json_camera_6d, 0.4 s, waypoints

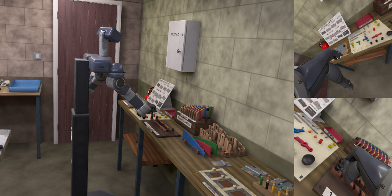R 44 144 2322, 21 90 38, 81 -38 45, 0, tips 21 44 81, 17 48 124, 6 44 74, -10 41 66, -22 39 60. L -341 -156 2545, -8 97 21, -83 6 -56, 96, tips 15 12 123, 21 -106 124, 4 -106 125, -13 -107 122, -28 -104 102. Base. Camera 710, 7 -97 -22
{"right": {"position": [0.044, 0.144, 2.322], "rotation": [-0.554, -0.213, 0.805, 0.805, -0.382, 0.453], "gripper": 0.000, "thumb": [0.021, 0.044, 0.081], "index": [0.017, 0.048, 0.124], "middle": [0.006, 0.044, 0.074], "ring": [-0.010, 0.041, 0.066], "little": [-0.022, 0.039, 0.060]}, "left": {"position": [-0.341, -0.156, 2.545], "rotation": [0.555, 0.220, -0.802, -0.828, 0.056, -0.558], "gripper": 0.096, "thumb": [0.015, 0.012, 0.123], "index": [0.021, -0.106, 0.124], "middle": [0.004, -0.106, 0.125], "ring": [-0.013, -0.107, 0.122], "little": [-0.028, -0.104, 0.102]}, "base": [0.000, 0.000, 0.000]}

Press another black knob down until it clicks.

{"right": {"position": [0.039, 0.163, 2.323], "rotation": [-0.555, -0.214, 0.804, 0.805, -0.383, 0.453], "gripper": 0.000, "thumb": [0.021, 0.044, 0.081], "index": [0.017, 0.048, 0.125], "middle": [0.006, 0.044, 0.075], "ring": [-0.009, 0.040, 0.067], "little": [-0.022, 0.039, 0.060]}, "left": {"position": [-0.342, -0.156, 2.545], "rotation": [0.555, 0.220, -0.802, -0.828, 0.056, -0.558], "gripper": 0.096, "thumb": [0.015, 0.012, 0.123], "index": [0.021, -0.106, 0.124], "middle": [0.004, -0.106, 0.125], "ring": [-0.013, -0.107, 0.122], "little": [-0.028, -0.104, 0.102]}, "base": [0.000, 0.000, 0.000]}
